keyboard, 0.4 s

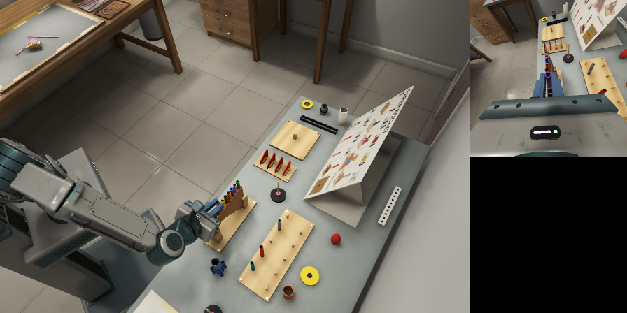R -141 812 406, 42 55 72, 81 14 -57, 11. Base. Camera 1785, -9 81 57, 99 11 0

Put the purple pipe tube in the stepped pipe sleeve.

> a1 f1 w5 k4 l1 x4
